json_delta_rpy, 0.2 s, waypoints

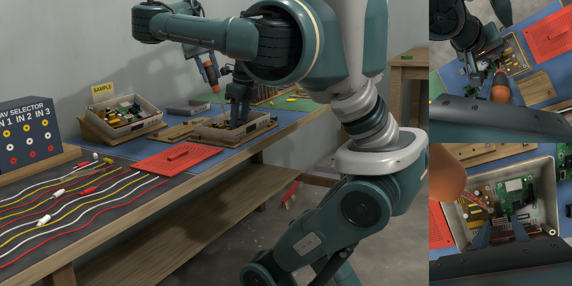R 327 -17 40, 20 0 -98, 1 -100 0, 43. L 406 0 175, -33 0 -94, 61 77 -22, 29. Base. Camera -393 971 376, 61 -73 -31, -78 -62 -8

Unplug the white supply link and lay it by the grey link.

{"right": {"position": {"x": 0.1, "y": 0.2, "z": -4.4}}, "left": {"position": {"x": -1.8, "y": -0.2, "z": -6.9}, "rotation": {"roll": 0.1, "pitch": 0.0, "yaw": 0.0}, "grip": 0.00}, "base": {"forward": 0.0, "left": -0.1, "turn_left": 0.0}}
